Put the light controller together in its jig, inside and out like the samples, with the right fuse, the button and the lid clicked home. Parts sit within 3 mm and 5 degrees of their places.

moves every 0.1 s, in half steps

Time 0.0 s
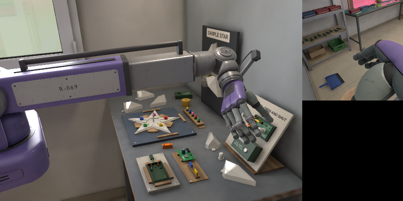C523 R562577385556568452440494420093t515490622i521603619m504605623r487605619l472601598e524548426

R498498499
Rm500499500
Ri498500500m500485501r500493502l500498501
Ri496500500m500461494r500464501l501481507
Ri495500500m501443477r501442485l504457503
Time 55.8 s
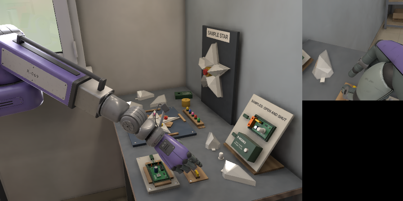C523 R526620411562570535542507410003t515533622i515564623m506536587r491532578l482532570e459575425

R500494496504470488500m500500501
R502492496505462487500m500500501
R505490496505456487500
R505490496507450488500r500500499
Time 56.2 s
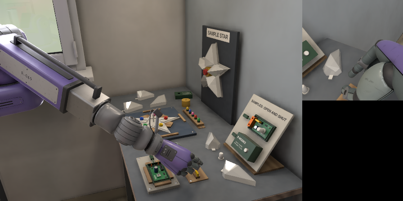C523 R526619410558564551562506422003t515532622i516564622m506536587r491531579l482532571e458578414

R505492496506446489500
R505494496504446493500
R505496496498446499500
R504496497492444502500
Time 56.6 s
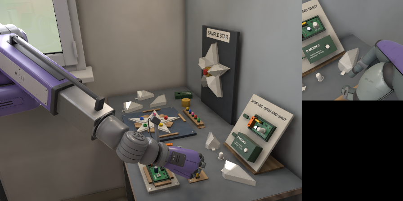C523 R527617410535560572589503454003t515532622i516563622m506536587r491531579l482532571e464579398

R505496498484446505500
R506496501477450506500
R504496502470454504500
R503494504464458503500
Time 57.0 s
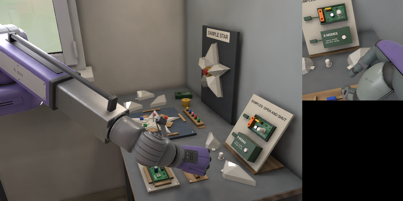C523 R527617409508572569599501487003t515532622i516563622m506536587r491531579l482532571e475575389

R503492506459464501500
R501494507455468499500
R501494507454472496500
R501496507454474493500
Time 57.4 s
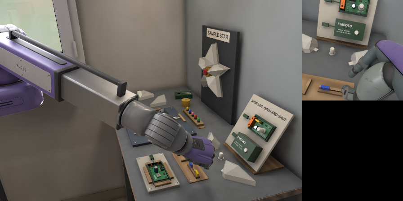C523 R527617409495588548600501509003t515532622i516563622m506536587r491531579l482532571e481567393

R501494507450478491500
R498496508449482489500
R496498507454486489500
R497498505465490490500
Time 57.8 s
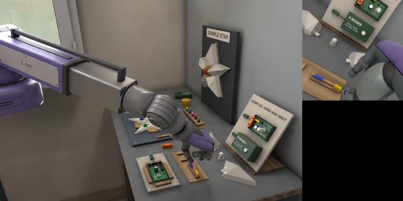C523 R527617409497599511597500524003t515532622i516563622m506536587r491531579l482532571e480561405

R499498506476494494500
R498498504488498496500
hold
R500498500
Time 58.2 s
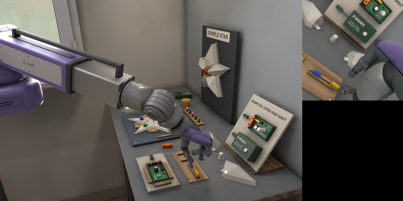C523 R526617410500600500596500527003t515532622i516563622m506536587r491531579l482532571e479560409

hold
R500500500
R499514502
R501530503500502500500
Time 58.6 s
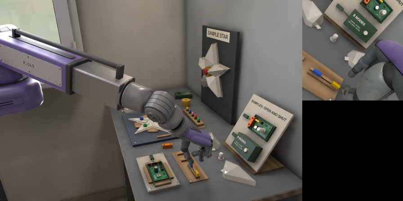C523 R527618410500600500596500527003t515532622i516563622m506536587r491531579l482532571e479561409

R503536504
R503532504500502500500
R502526501500502500500
R501526503
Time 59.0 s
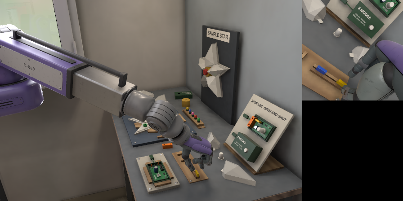C523 R527624410500600500597500525003t515532622i516563622m506536587r491531579l482532571e480567410

R499526502
R500524500
R500514500
hold
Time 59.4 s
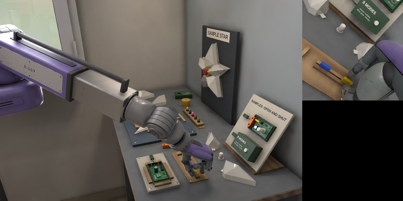C523 R528629410500600500597500525003t515532622i516563622m506536587r491531579l482532571e480571410

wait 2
Rt500503500i500497499
Rt501505500i501495499
Rt500505500i500499500
Rt500504500i499504501
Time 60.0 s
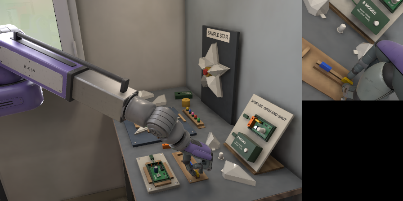C523 R527629410500600500597500525000t515536622i516560622m506536587r491531579l482532571e480571410

Rt500504500i500503501
Rt500504500i500498500
Rt500504500i501496499
Rt500505500i501495499
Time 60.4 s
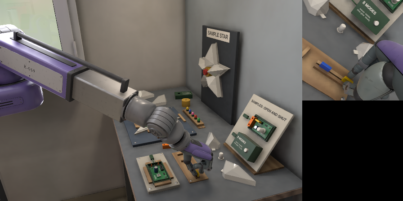C523 R527629410500600500597500525000t515539622i516562622m506536587r491531579l482532571e480571410

hold
Ri499504501m500500499
Rt500501499
Ri500501500
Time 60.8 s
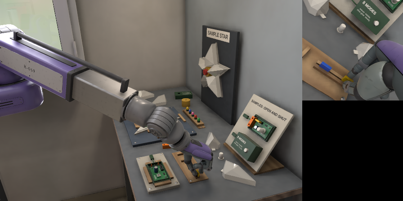C523 R527629410500600500597500525000t516540623i516561622m506537587r491531579l482532571e480571410

Ri500496499
Ri500497499
Ri499503501
Ri499505501
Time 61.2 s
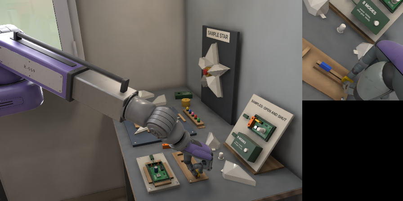C523 R527629410500600500597500525000t516539622i516560622m506537587r491531579l482532571e480571410

hold
Rt499500500i500498500
Ri501496499
Ri501495499
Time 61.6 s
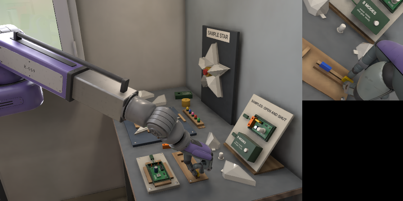C523 R527629410500600500597500525000t515539622i516562622m506537587r491531579l482532571e480571410

hold
Ri499504501
hold
Ri499503501
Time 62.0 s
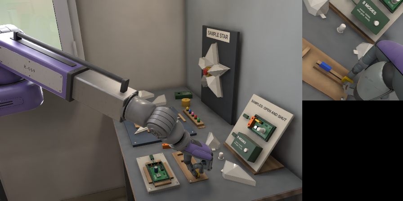C523 R527629410500600500597500525000t515539623i516562622m506537587r491531579l482532571e480571410

Ri500497499
Ri501496499
hold
Ri499504501
Ri499505501
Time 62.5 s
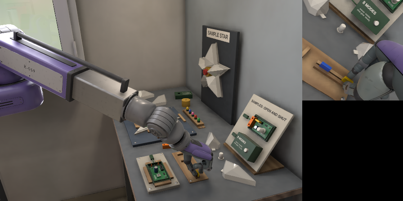C523 R527629410500600500597500525000t515539623i516562622m506537587r491531579l482532571e480571410

hold
Ri500498500
Ri501496499
Ri501496499
hold
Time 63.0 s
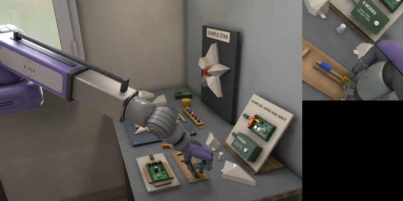C523 R527629410500600500597500525000t515539622i516560621m506537587r491531579l482532571e480571410

Ri499504501
Ri499505501
hold
Ri500498500
Ri501496499
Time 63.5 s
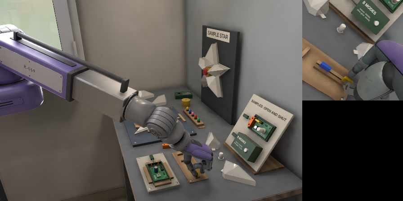C523 R527629410500600500597500525000t515539623i516564622m506537587r491531579l482532571e480571410

Ri501495499
hold
Ri499504501
hold
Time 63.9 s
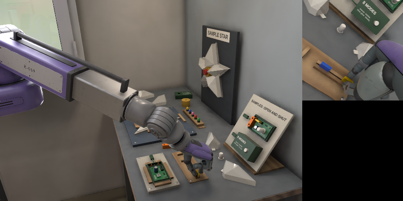C523 R527629410500600500597500525000t515539623i516562622m506537587r491531579l482532571e480571410

Ri499503500
Ri500497499
Ri500499500
Ri500503501
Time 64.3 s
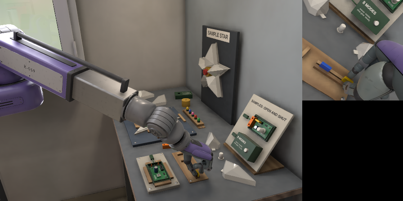C523 R527629410500600500597500525000t515539623i516561622m506537587r491531579l482532571e480571410

Ri500503501
Ri500499500
Ri500496499
Ri500495499
hold
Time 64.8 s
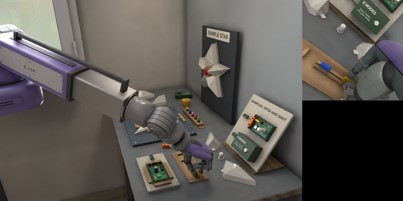C523 R527629410500600500597500525000t515539622i516560622m506537587r491531579l482532571e480571410

Ri500503501
hold
Ri500501500
Ri500496499
Rt500494499i499500500
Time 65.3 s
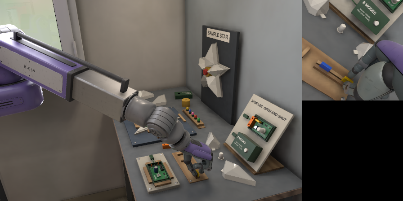C523 R527629410500600500597500525000t515539623i516562622m506537587r491531579l482532571e480571410

Rt500493499i499503500
hold
Rt500497500i500501500
hold
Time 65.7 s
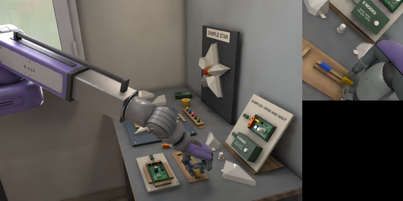C523 R527629410500600500597500525002t515532622i516563622m506536587r491531579l482532571e480571410

hold
hold
Rt500502500i499504500
Rt500505500i500501500
Rt500505500i500501500
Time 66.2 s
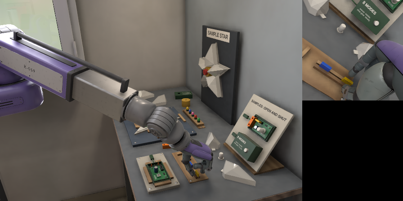C523 R527629410500600500597500525003t515533622i515565622m506536587r491531579l482532571e480571410

Rt500504500i500501500
Rt500504500
hold
Rt500503500i500506501
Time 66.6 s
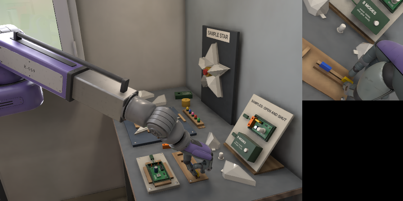C523 R527629410500600500597500525000t515539622i515566622m506537587r491531579l482532571e480571410

Rt500504500
hold
Rt500504500
Rt500503498i500494499m500499499r500500498l500500499
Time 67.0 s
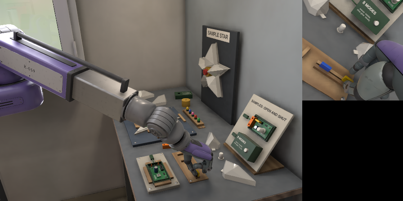C523 R527629410500600500597500525000t515540622i516571623m506537587r491531579l482532571e480571410

Rt500505498i500492499m500498496r500499496l501500497
Rr500499496l501499497
Rm500498496r500499496l501499496
Rm501498496r500499496l501500497
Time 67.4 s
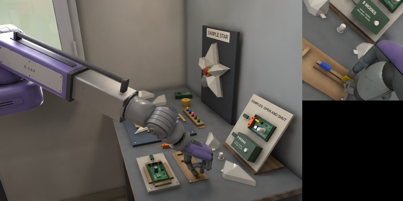C523 R527629410500600500597500525000t515541622i516563622m506536584r491530574l482531566e480571410

Rm501498496r500499496
Rm500498496r500499496l501500499
Rm500498496r500500497l501500499
hold
Rm500498496
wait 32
Rt500503498
Rt500500499m500500501r500500501l500500502
Rt500494500m500501504r500501503l500501504
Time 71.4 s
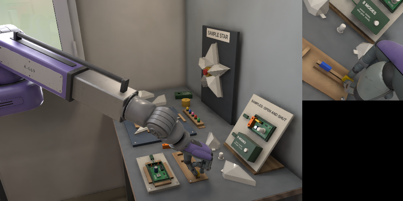C523 R527629410500600500597500525000t516541621i516563622m506534580r492530571l482531564e480571410

Rt499491501m500501506r500500505l499502504
Rt499492501m500501505r500501504l500502504
Rm500501503r500501503
Rl500500503
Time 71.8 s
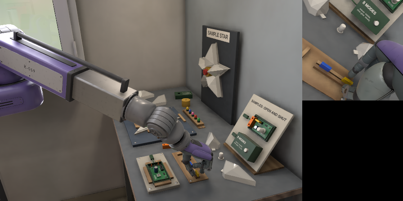C523 R528629410500600500597500525002t515533622i516563622m506536586r492531577l482533568e480571410

Rt500501500i499503501
Rt501505500i500502501
Rt500506500i500499500
Rt500505500i500496500
Rt500505500i501496500
